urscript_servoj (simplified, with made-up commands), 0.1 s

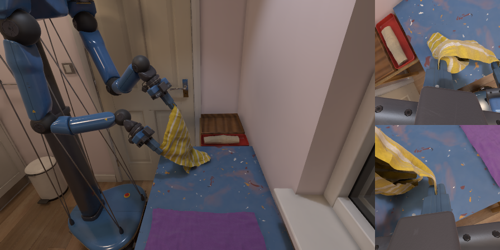R joints -12 -15 109 -31 -52 37, 500 -216 980, 73 -25 -63, -28 -96 6, 2. L joints -40 25 100 -17 -96 -9, 558 -101 1148, 54 -7 -84, -59 -74 -32, 2. Torso joints 833. Base. Camera 692 -922 1504, -7 87 -48, 100 6 -5
right: servoj([-0.2142, -0.2561, 1.8984, -0.5325, -0.9095, 0.6376])
right: rq_move(250)
left: servoj([-0.7017, 0.4336, 1.7476, -0.3045, -1.6751, -0.1601])
left: rq_move(250)
set_torso([0.833])
set_base([0.000, 0.000, 0.0000])

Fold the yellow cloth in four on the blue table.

right: servoj([-0.1629, -0.2691, 1.9509, -0.3960, -0.9059, 0.4446])
right: rq_move(247)
left: servoj([-0.6794, 0.4081, 1.7947, -0.3034, -1.6906, -0.2532])
left: rq_move(247)
set_base([0.000, 0.000, -0.0003])
